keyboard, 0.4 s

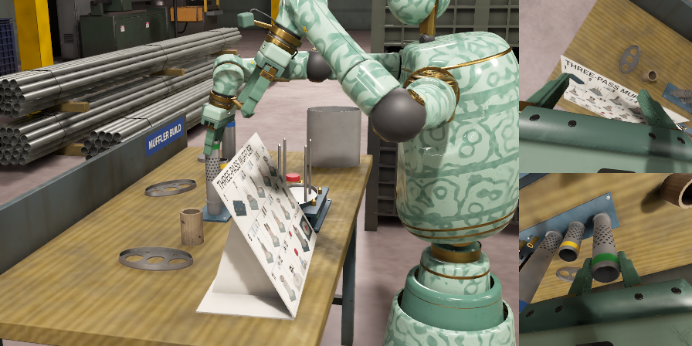R -131 411 1677, -24 97 9, -36 0 -93, 39. L -28 214 1251, -52 85 -4, -8 0 100, 110. Base. Camera 602, 0 28 96, 100 1 0

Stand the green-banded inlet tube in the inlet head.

R> r40 w1 x6
